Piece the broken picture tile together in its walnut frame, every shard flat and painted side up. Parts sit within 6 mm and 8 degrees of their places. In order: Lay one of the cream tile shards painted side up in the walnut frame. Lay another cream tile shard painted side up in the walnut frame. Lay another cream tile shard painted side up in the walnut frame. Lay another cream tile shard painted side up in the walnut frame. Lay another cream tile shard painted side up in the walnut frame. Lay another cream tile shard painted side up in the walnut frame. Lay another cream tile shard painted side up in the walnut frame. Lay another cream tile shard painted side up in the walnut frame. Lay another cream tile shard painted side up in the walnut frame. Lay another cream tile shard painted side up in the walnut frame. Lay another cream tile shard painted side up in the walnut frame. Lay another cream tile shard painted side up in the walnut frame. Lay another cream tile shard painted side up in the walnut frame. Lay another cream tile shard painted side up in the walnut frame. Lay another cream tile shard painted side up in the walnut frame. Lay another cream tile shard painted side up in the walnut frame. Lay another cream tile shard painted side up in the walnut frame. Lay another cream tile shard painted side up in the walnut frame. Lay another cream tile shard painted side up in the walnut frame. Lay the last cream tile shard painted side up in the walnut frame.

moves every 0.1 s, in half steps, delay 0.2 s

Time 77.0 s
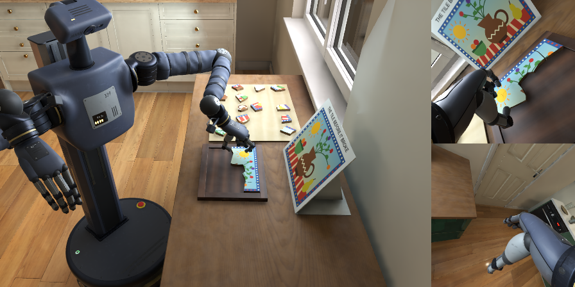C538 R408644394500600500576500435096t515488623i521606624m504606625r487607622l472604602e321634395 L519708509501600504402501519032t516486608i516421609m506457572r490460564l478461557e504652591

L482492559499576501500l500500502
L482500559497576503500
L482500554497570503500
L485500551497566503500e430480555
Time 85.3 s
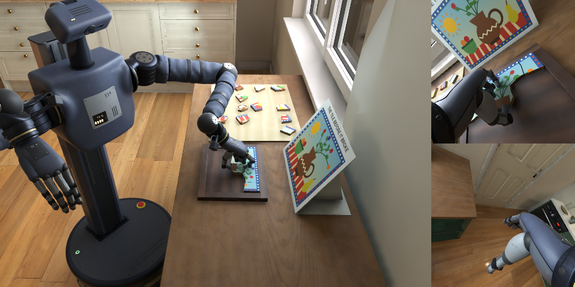C538 R408644394500600500576500435096t515488623i521606624m504606625r487607622l472604602e321635395 L518716491500600495400500498027t516481607i516423607m506455563r490458556l478458551e509659572

Lt500495499i501506499
Lt500498499i501503499
Lt500501500i500499500
Lt499502500i499498500
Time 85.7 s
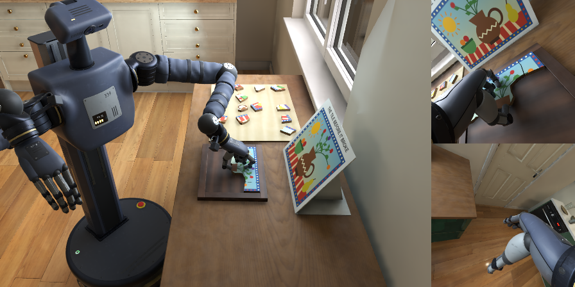C538 R408644394500600500576500435096t515488623i521606624m504606625r487607622l472604602e321635395 L518717492500600495400500498027t516482607i516424607m506455563r490458556l478458551e509660572

hold
Lt500501500
hold
L500498500
L500486500
L500468503m500501503r500501502l500501502
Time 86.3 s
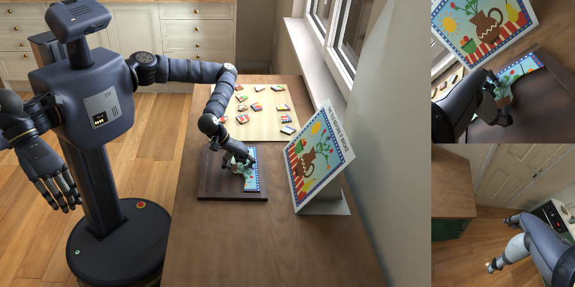C538 R408644394500600500576500435096t515488623i521606624m504606625r487607622l472604602e321635395 L518717491500600495400500498030t516483607i516422607m506455563r490458556l478458551e509660572

L502460513t500501500m500502507r500501503l500501503
L504462525t500500499i500501500m500502507r500502507l501502506
L510464546500498500500t499500500m500501507r500501506l500501504
L515468567501496501500t500499500m500500505
